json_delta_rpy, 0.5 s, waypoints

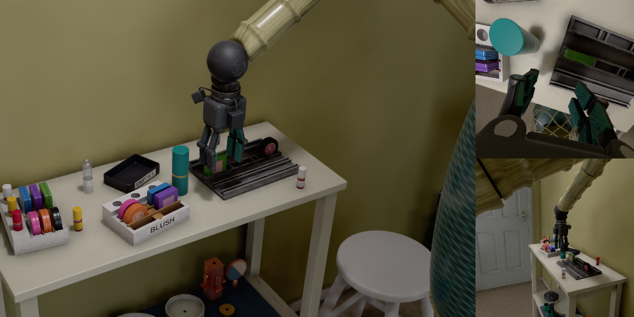R 700 -56 103, 0 0 -100, -36 -93 0, 63. Base. Camera -4 1143 953, 41 -75 -52, -85 -52 6

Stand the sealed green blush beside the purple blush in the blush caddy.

{"arm": {"position": {"x": 28.6, "y": -44.2, "z": -10.7}, "rotation": {"roll": 0.0, "pitch": 0.0, "yaw": -1.2}}, "base": {"forward": 0.1, "left": 0.0, "turn_left": 0.0}}
